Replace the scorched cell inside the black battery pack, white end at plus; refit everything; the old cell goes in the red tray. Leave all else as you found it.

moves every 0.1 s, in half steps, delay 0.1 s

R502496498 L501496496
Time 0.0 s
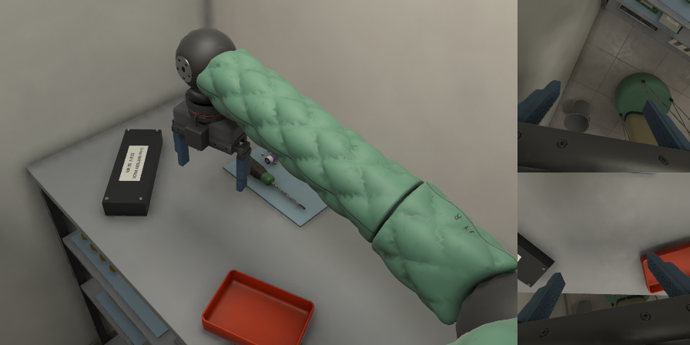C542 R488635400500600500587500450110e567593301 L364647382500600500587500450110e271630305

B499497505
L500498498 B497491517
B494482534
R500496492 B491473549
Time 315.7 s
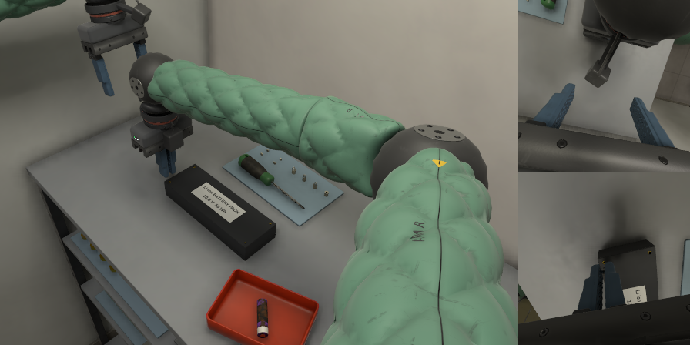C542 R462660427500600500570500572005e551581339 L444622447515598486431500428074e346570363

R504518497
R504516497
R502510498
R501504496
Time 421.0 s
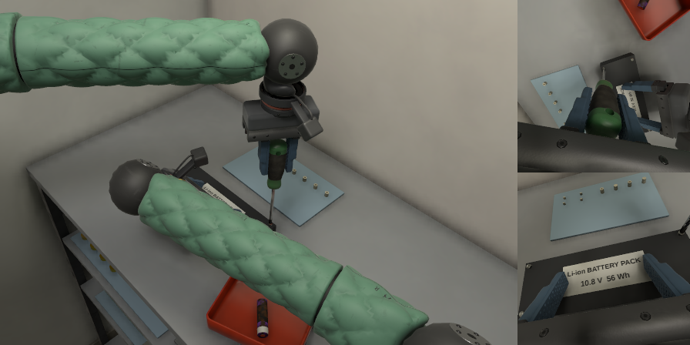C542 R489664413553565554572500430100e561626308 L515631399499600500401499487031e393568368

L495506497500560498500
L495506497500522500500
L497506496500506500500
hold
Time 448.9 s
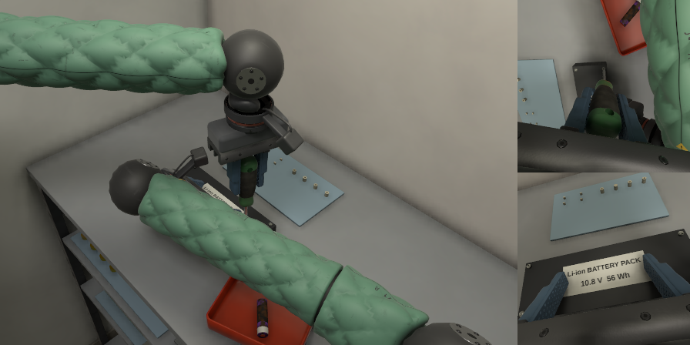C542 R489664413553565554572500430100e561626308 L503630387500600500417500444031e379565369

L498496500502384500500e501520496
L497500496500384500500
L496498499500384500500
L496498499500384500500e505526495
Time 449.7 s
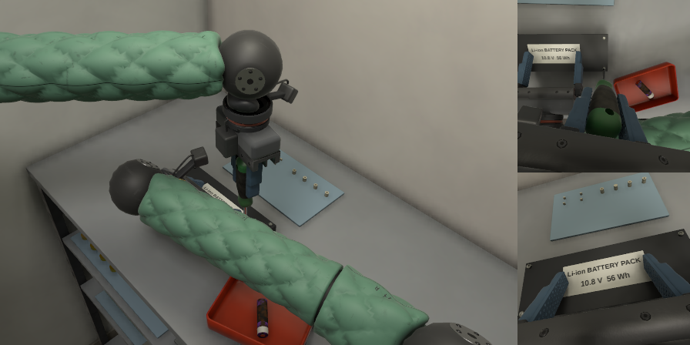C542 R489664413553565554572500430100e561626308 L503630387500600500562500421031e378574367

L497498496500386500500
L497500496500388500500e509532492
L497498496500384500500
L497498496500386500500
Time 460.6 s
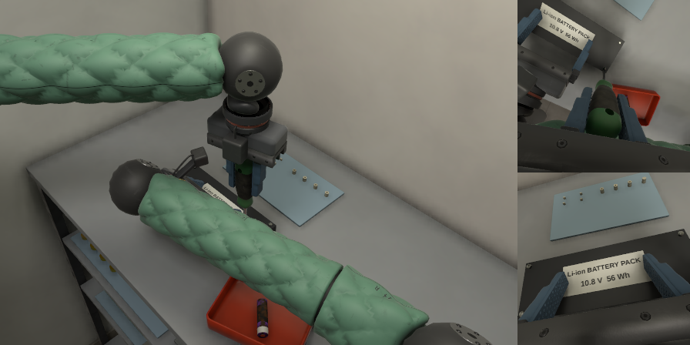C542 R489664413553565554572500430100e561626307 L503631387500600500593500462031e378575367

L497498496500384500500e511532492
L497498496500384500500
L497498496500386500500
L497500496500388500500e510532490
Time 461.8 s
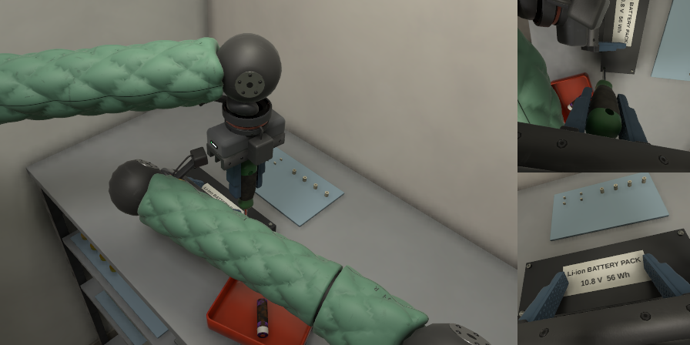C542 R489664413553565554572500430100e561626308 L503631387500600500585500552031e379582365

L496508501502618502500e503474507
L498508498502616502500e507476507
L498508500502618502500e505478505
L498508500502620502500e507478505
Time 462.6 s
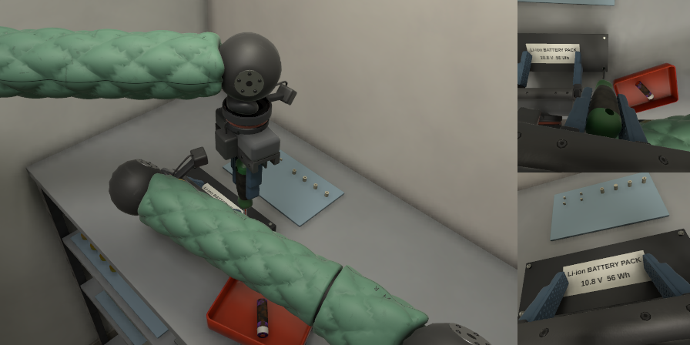C542 R489664413553565554572500430100e561626308 L503631387500600499545499411031e378570368

L500508498500620500500
L500508498500620500500
L499506496500618500500e509486502
L497506496500620500500
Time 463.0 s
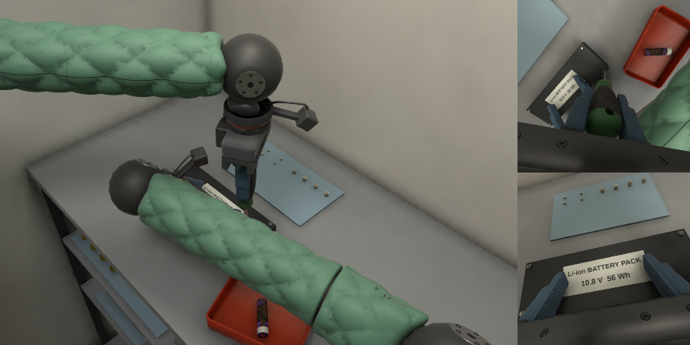C542 R489664413553565554572500430100e561626308 L503631387500600500466500406031e379566369

L497506496500620500500
L497506496500612500500e506494501
L497506496500572500500
L497506496500532500500
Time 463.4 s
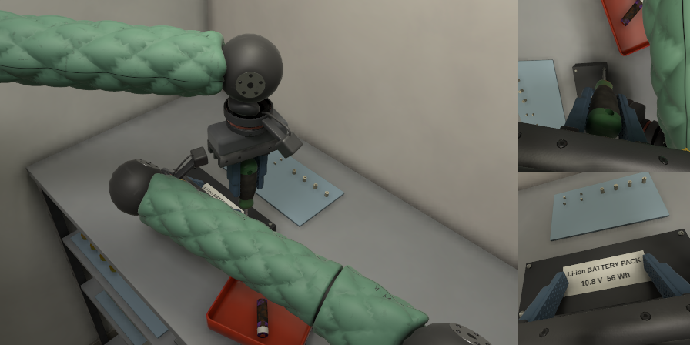C542 R489664413553565554572500430100e561626308 L503631387500600500408500460031e379563369

hold
hold
L498504498500546500500
L497504496500592500500e506494501
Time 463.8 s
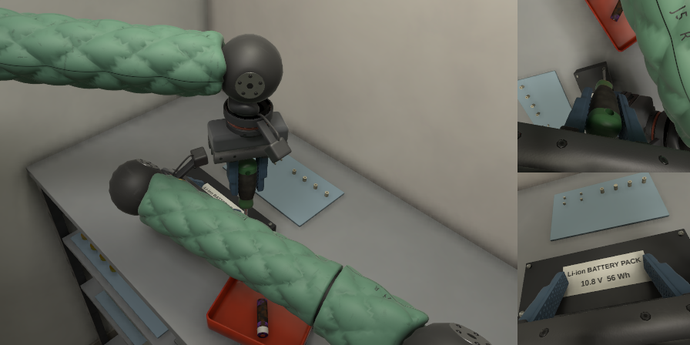C542 R489664413553565554572500430100e561626308 L503631387500600500404500472031e379562369

L497504496500614500500
L497504496500616502500
L497504496500616502500e508494500
L497504496500610502500
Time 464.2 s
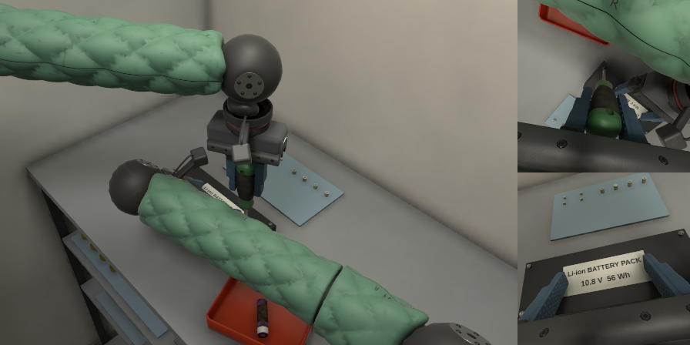C542 R489664413553565554572500430100e561626308 L503631387500600500408500539031e379559370

L497504496500572500500
L498504498500532500500
hold
hold
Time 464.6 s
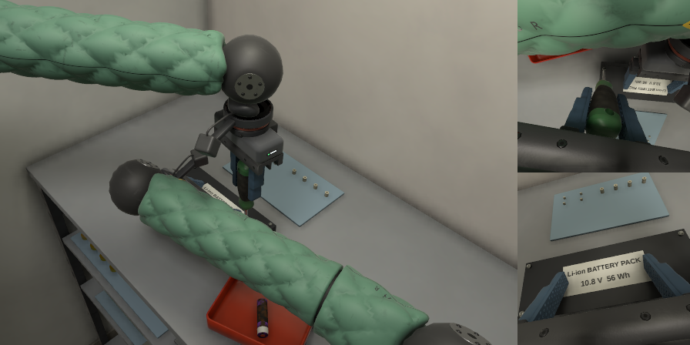C542 R489664413553565554572500430100e561626307 L503631386500600500439500579031e379558370

L498496498500494500500
R500506498 L498486498500486500500
R497498496 L498474498
R495488493 L498468498500494500500
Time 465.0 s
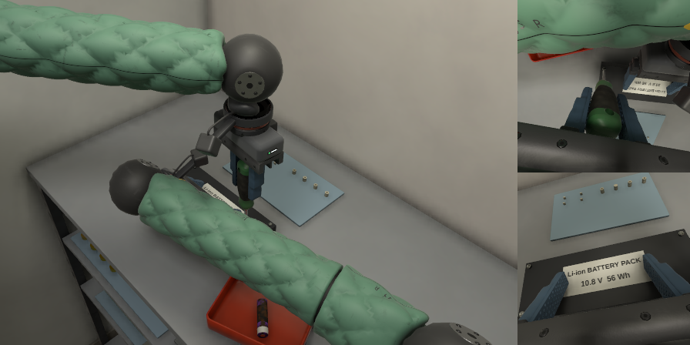C542 R489664413553565554572500430100e561626308 L503631387500600500435500576031e379558370

R482468479 L505474503500490500500
R466448462500500500460 L512482510500478500500e522498500
R464440440502492498460 L526484521500458500500e543498500
R478442427506482497460 L535484534500438500500
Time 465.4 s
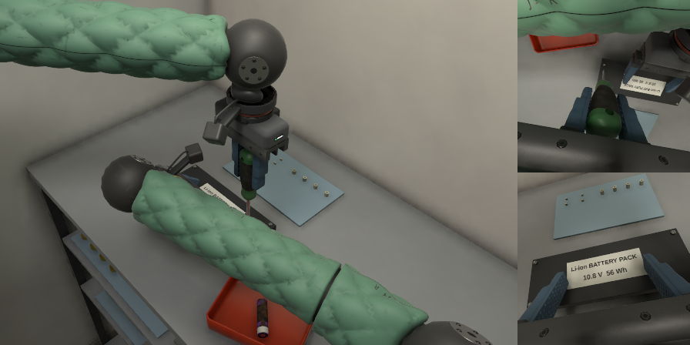C542 R486659409552566554572500430100e561626308 L505626388500600500429500570031e380555370

R515444420509470494460e582474462 L539486533502422500500
R551442423513458491474e621452440 L534488528502414500500
R574442431516454489500e642436420 L519492515502418500500
R575444437522452488500e639432406 L505494505502426500500
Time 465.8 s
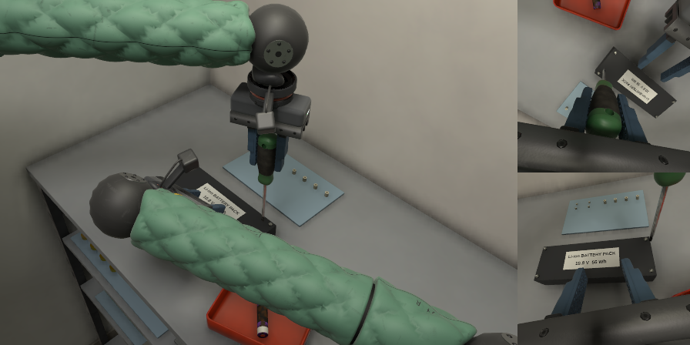C542 R488647394543561567584501446046e577620300 L512624395500600500403500526031e388555370

R569446456536458485500e620438406 L496496501502446502500
R559450477548466485500e595452411 L494498499500466500500
R550454495558472483500e569466422 L494498499500484500500
R544458508558478485500e549478436
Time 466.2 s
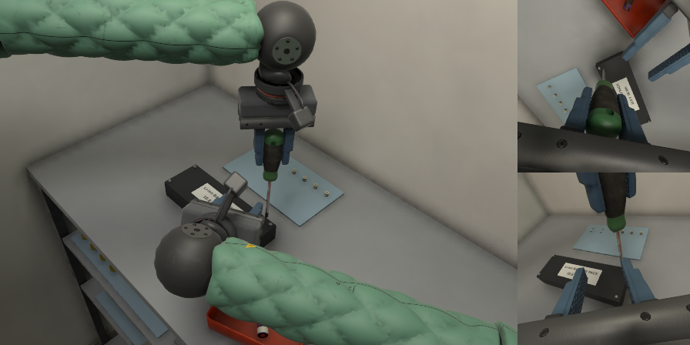C542 R503636385524538589596502473046e602608281 L513624396499600501401499486031e389555370

R536468520550482486500e530486456
R528476531537488491500e515492481 L500498498500500500500
R516484544522492496500
R510492551510496498500
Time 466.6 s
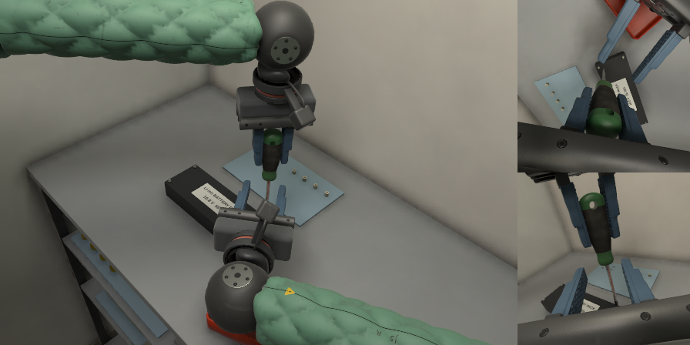C542 R511630389514504599599500486046e610604272 L513624396499600501401499483031e389555370

R504496542
R501498526500500500460
R498496511500500500460
R498496500500500500460
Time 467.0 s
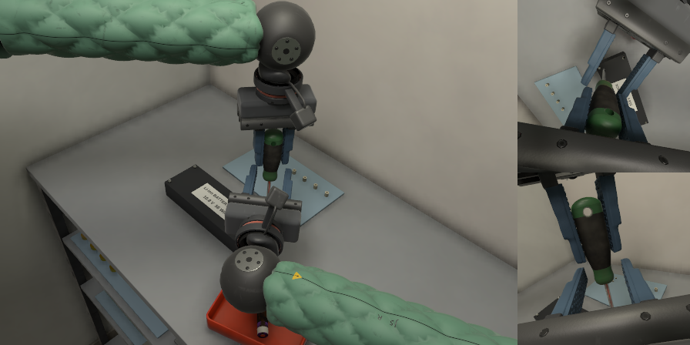C542 R513629398512500599599500488040e608604274 L513624396499600501401499483031e389555370

R500496498
hold
hold
L496498499500500500520
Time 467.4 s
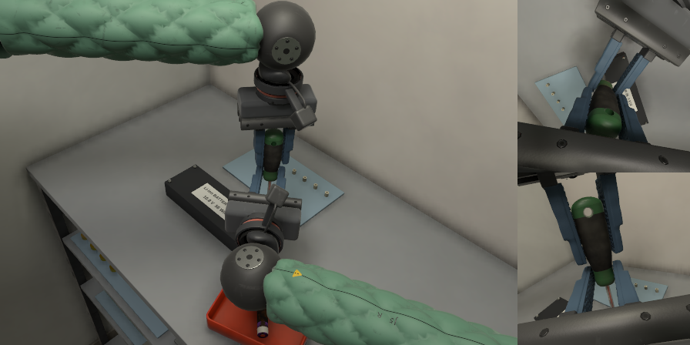C542 R513629398512500599599500488025e608604274 L513624396499600501401500483031e389555370

hold
hold
hold
L497488496
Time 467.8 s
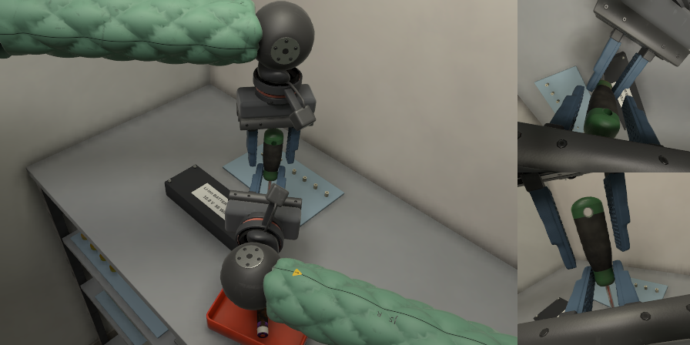C542 R513629398512500599599500488025e608604274 L513624396499600501401500483051e389555370

L498474498
L496450499
L494424501
R496498503498500498500 L483412509e498460502
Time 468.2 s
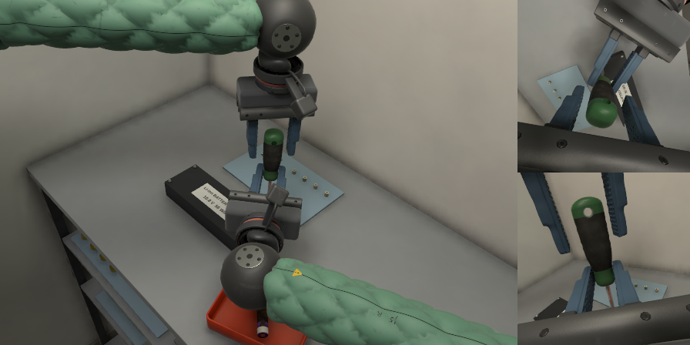C542 R513629398512500599599500488025e608604274 L513618396499600501401499483051e389553370

R496502509491496496500 L464420523
R496506521478490492500e506468521 L438446540
R495512536465484488500e512446530 L417474558
R497518549452478485500e512428542 L405490569
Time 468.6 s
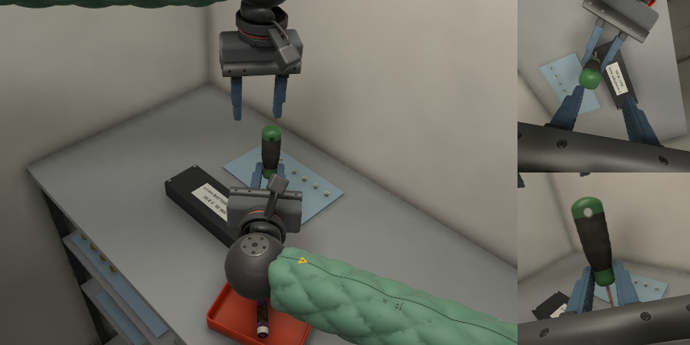C542 R513631401508510599600495492025e609602276 L504604402499600501401500483051e383545371

R496522554446474484500e510418551 L411498566
R498522553444472482500e504406562 L425498553
R499520549444474484500e493402573 L451496534
R501518547444474484500e483398581 L471496518
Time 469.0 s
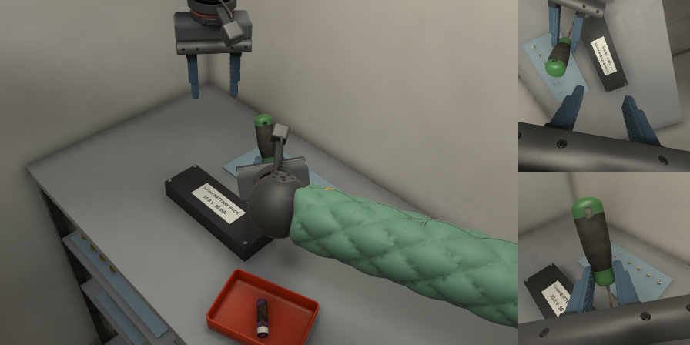C542 R512636413494545589598484514025e611586284 L487604415500600500401500483051e369545370

R500518543446474484500 L487496505
R500518543446474482500
R500524545444476482500e444442590
R500534543444476482500e431476588
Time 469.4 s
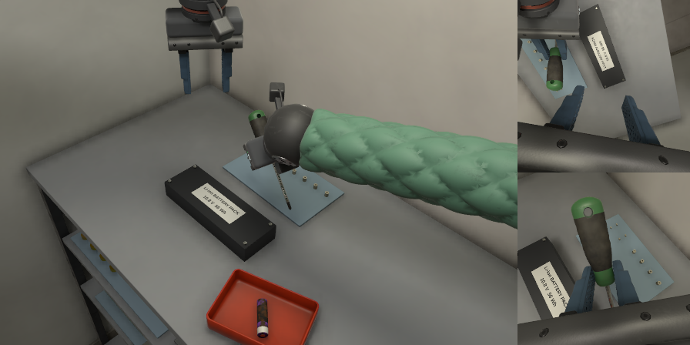C542 R513641423488575565591482538025e607565299 L485604417499600501401499483051e367544370

R500556543442474483500
R500570541444472482500
R501578538446474484500
R502570532454478484500
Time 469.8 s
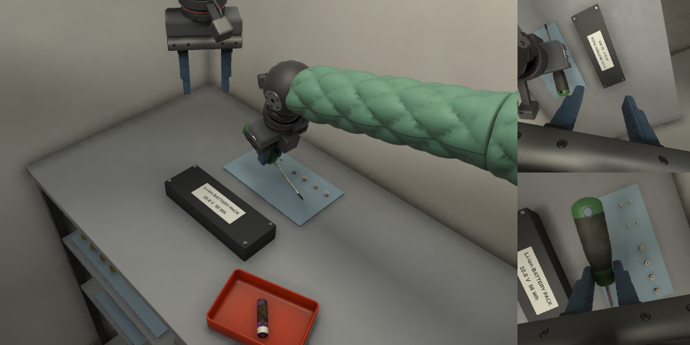C542 R514653433490596527579491560025e593561317 L485604417499600501401499483051e367544370

R500550522467484488500
R498528511480490494500
R500510502491496498500
R500500498498498498500
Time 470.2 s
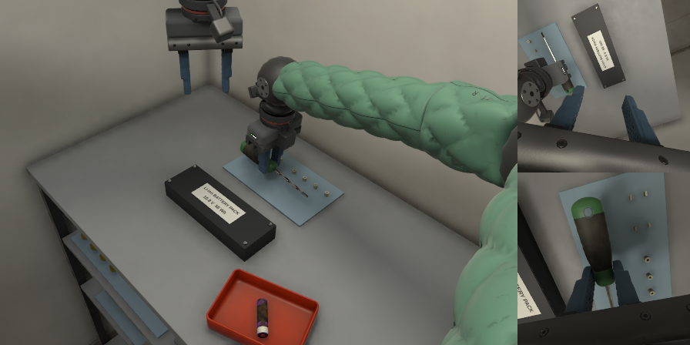C542 R514663437495600505573500569025e577565328 L485604417499600501401499483051e367544370

hold
hold
hold
hold
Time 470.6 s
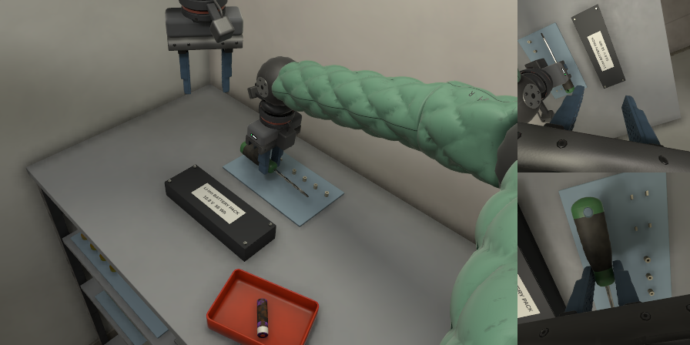C542 R514663437496600505572500569025e576566329 L485604416499600501401499483051e367544370

L496498499
R498496498 L498498498
hold
hold
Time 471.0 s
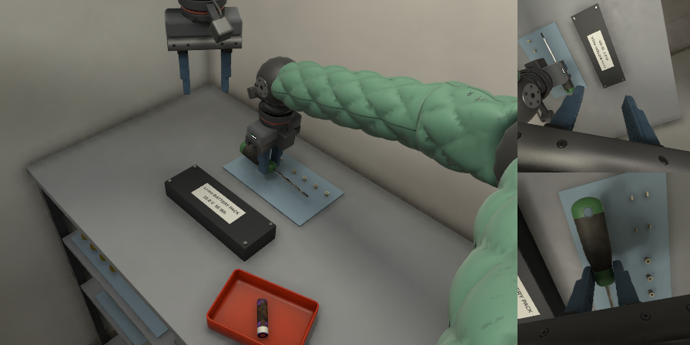C542 R514663438496600505572500569025e576566329 L485604417499600501401499483051e367544370

R497496496
hold
R498502498
R498508498
R497520496e470522516
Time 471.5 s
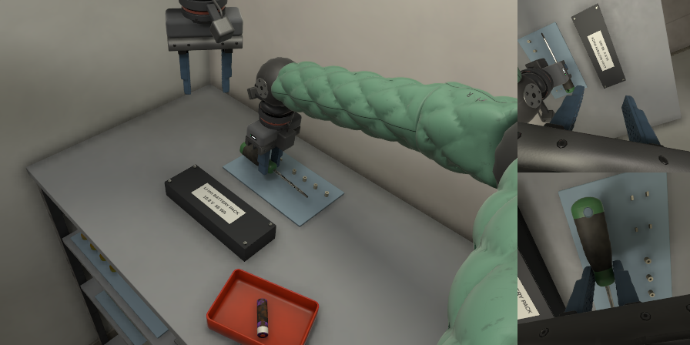C542 R514664438496600505572500569025e576566329 L485604417499600501401499483051e367544370

R497530496e468526516
R498534498
R498530498
R498520498
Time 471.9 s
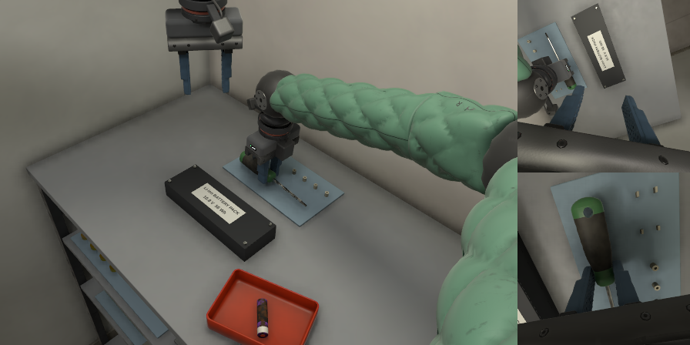C542 R514671438496600505572500569025e574569330 L485604417499600501401499483051e367545370

R498510498500500500525
hold
hold
hold
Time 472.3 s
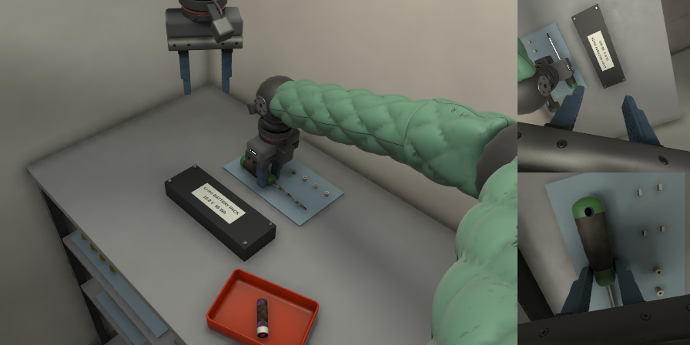C542 R514673438495600505572500569042e573571330 L485604417499600501401499483051e367544370

hold
hold
R497496496
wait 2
R497494496
hold
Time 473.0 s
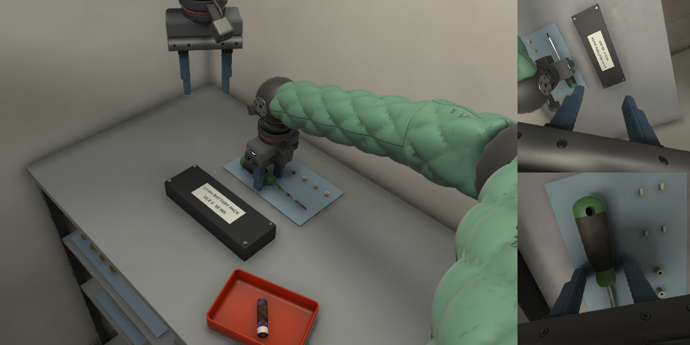C542 R514674437495600505572500569050e573571330 L485604417499600501401499483051e367544370

hold
R497496496
hold
R497494496 L497500496500498500540
R498486498 L497512496500494500540
R500474498 L499530494500486500540
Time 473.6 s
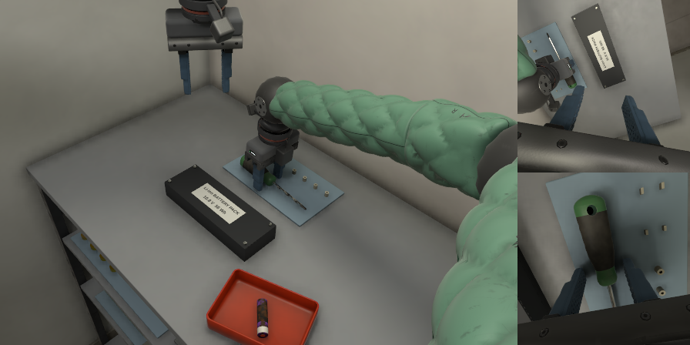C542 R514673437495600505572500569050e574571330 L485604417499600501401499483057e367545370

R501456496 L502562491500472498531
R506438491e501478504 L506588489500460498500e522558500
R523422479e519466494 L508608486500452498500e526566497
R539418468 L508612486500450500500e528570495
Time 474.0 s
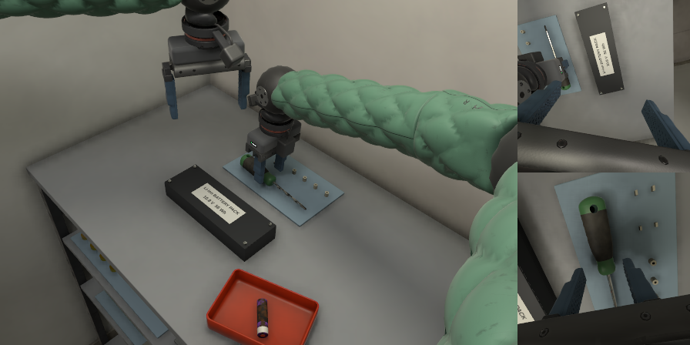C542 R515666436495600505572500569050e576567329 L486616416500600500406500465110e368552370

R551420456 L507620484500450500500e529578492
R552428453 L508616486500456500500e531576490
R542442464 L504612489500468500500e533572490
R522466477 L499596494502480500500e526562489
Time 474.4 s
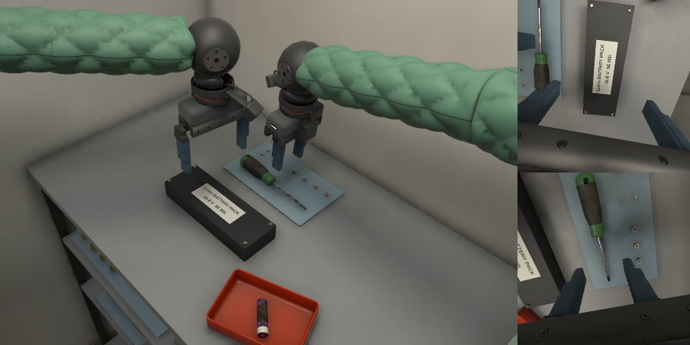C542 R525650429495600505572500569050e589557321 L488641413500600499424499435110e371565369

R508484490 L497570496e525548491
R499492496 L496542501
L498518498500500498500
hold
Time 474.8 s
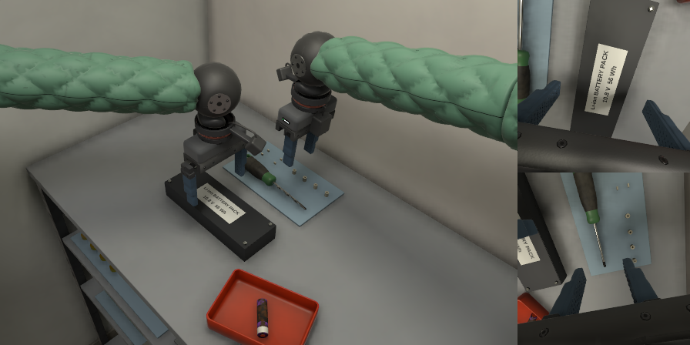C542 R528646426495600505572500569050e593555318 L488657413500600500430500429110e373573367

hold
hold
hold
hold
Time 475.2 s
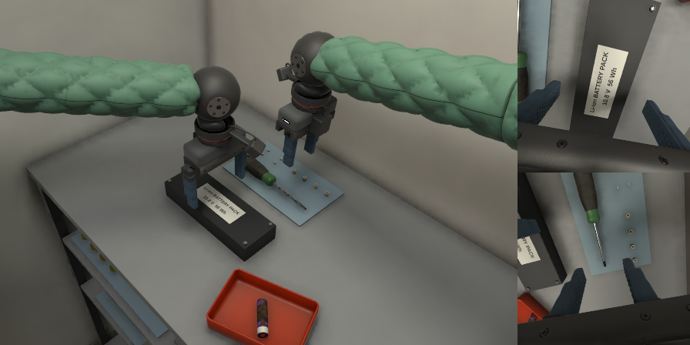C542 R528646426495600505572500569050e593555318 L489658412500600500430500429110e373574367

R498498500
L498496498
hold
R498496498
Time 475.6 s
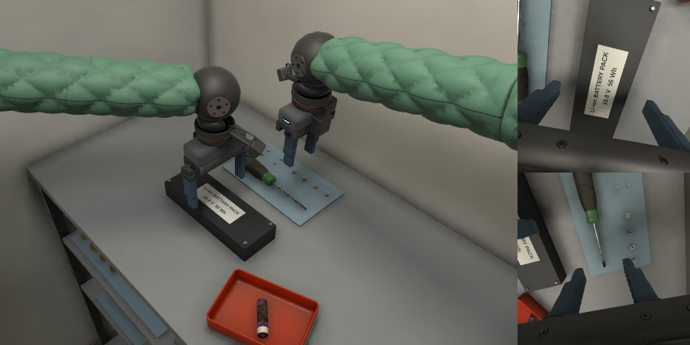C542 R528646426495600505572500569050e593555318 L489658413500600500430500429110e373574367

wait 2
L498500498
L498508498
L497522496
L497536496
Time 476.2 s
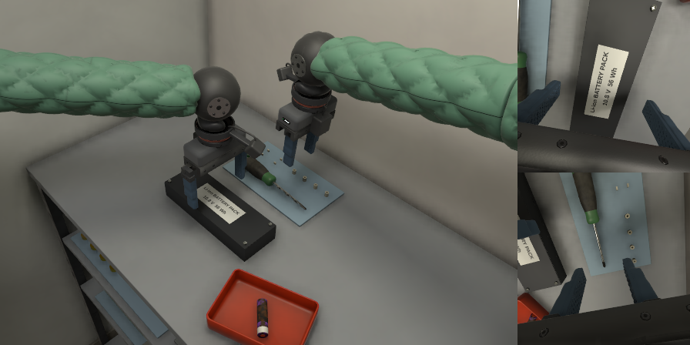C542 R528646427495600505572500569050e592555318 L489658413500600500430500429110e373574367

L498542498
L500544498
L500530498
L497520496
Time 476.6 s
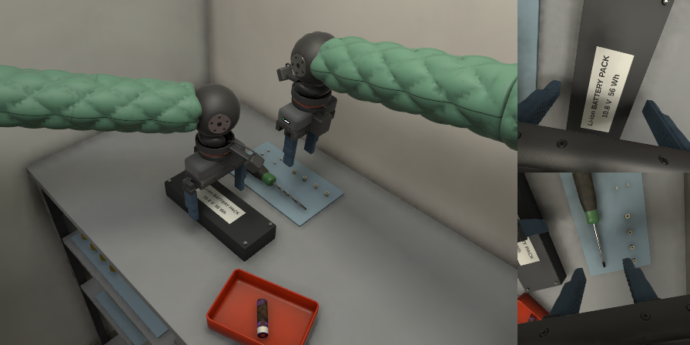C542 R528646427495600505572500569050e592555318 L489667413500600500430500429110e374579366

L496508499
L497502496
hold
L500496498500500500468
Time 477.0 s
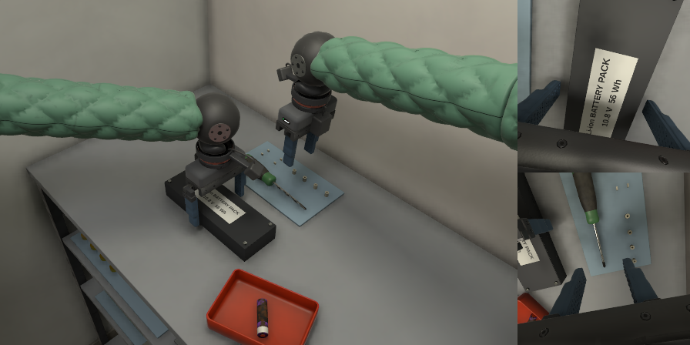C542 R528646427495600505572500569050e593555318 L489670412500600500430500429110e375581365

hold
L498496498
hold
L498496498500500500491
